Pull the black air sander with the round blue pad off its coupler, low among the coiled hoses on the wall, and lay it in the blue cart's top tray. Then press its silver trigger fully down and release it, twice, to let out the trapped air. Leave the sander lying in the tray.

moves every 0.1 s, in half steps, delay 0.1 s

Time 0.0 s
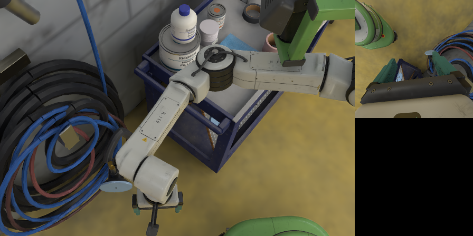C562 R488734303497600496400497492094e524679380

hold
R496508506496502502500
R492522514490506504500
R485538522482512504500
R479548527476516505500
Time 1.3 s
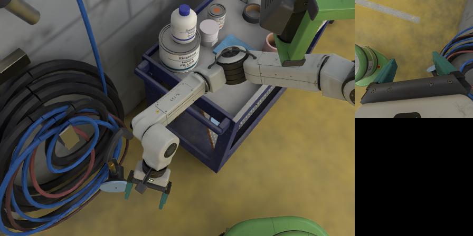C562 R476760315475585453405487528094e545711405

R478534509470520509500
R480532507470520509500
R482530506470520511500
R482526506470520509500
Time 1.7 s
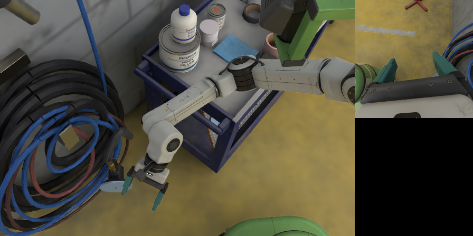C562 R472767317461571441411489544094e556724406

R484522504468520509500
R486516504468520509500
R488514504470520509500
R488510504470520509500
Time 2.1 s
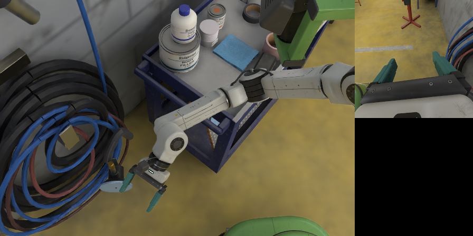C562 R468771317448553433419495559094e568736402

R488506506470520509500
R490502508470520509500
R492498508470520509500
R492496508468520509500
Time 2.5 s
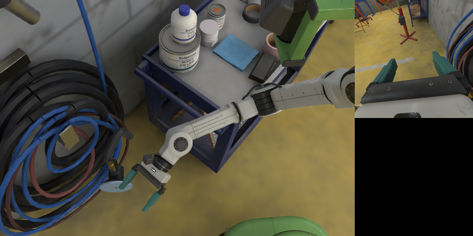C562 R466771319436534432428504570094e579747393

R494492512468522509500
R498488512470522509500
R498484516470520509500
R500480518470520509500
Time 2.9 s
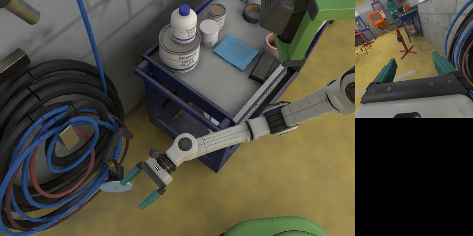C562 R465769322424515436439517577094e589754379

R501476524470520509500
R503472526470520511500
R505468530470520511500
R507464534470522509500
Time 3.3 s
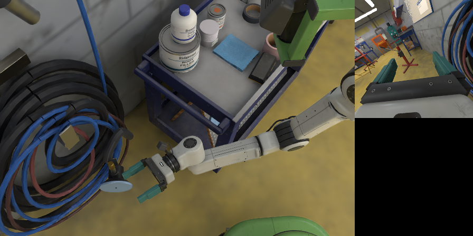C562 R466764327416496447448530580094e597758368

R507462538470520507500
R509462536472518507500
R507466534478516507500
R507474526484512506500
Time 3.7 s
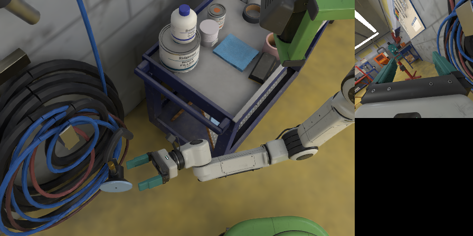C562 R467757335410482460457543579094e603759362

R506482516490506504500
hold
R500496502
hold
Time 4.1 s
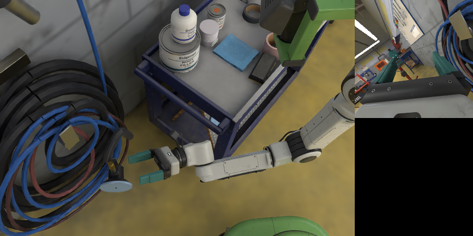C562 R468754337409479464458546578094e604759361

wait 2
R500502500
R500510500e500510500
R500518500e500520500
R500524500e502526498
R500528500e502530500
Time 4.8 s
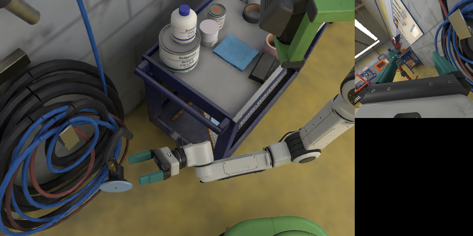C562 R468757337409479464458546578094e604762361

R500536498e502538500
R500542502e500544500
R500546498e500544500
R500552500e500542500
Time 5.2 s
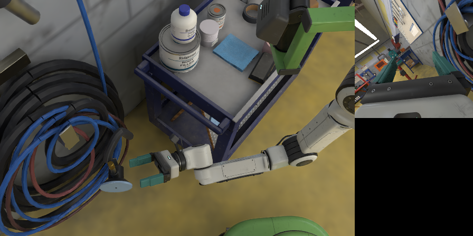C562 R468764337409479464458546578094e604768361

R500550500e500542500
R500546500e500542500
R500542500e500542500
R500542500e500542500
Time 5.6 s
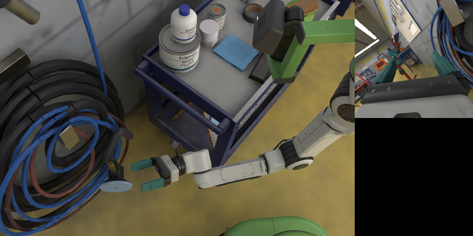C562 R468776337409479464458546578094e604779361

R500542500e500542500
R500540500e502542500
R500540500e500542500
R500540500e502542500
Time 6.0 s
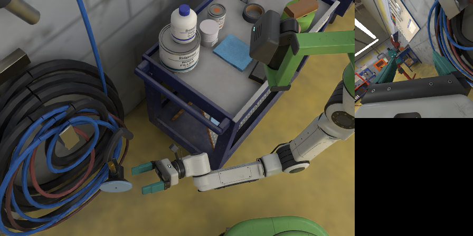C562 R468784337409479464458546578094e604788361

R500542500e500542500
R500542500e500542500
R500540500e500542500
R500540500e500542500
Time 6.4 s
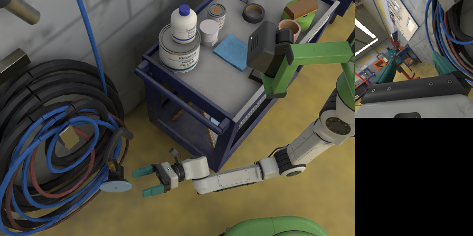C562 R468793337409479464458546578094e604797361

R500542500e500542500
R500544500e500542500
R500542500e500542500
R500540500e500542500
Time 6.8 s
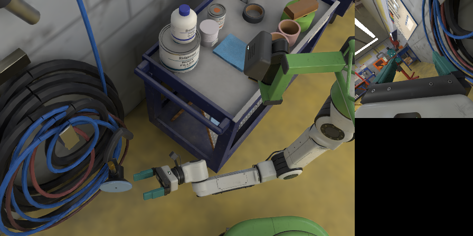C562 R468802337409479464458546578094e604806361

R500540500e500542500
R500540500e502542500
R500540500e502542500
R500542500e500542500
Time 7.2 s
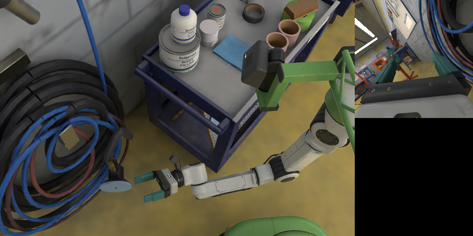C562 R468810337409479464458546578094e604813361

R500542498e500542500
R500542500e500542500
R500542500e500542500
R500542500e502542500
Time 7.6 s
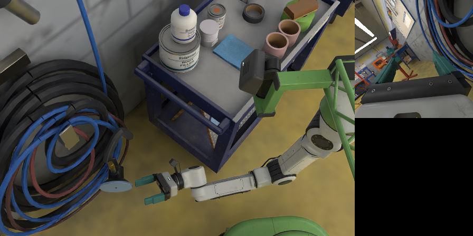C562 R468820337409479464458546578094e604824361

R500542500e502542500
R500540500e502542500
R500540498e502542500
R500540500e500542500
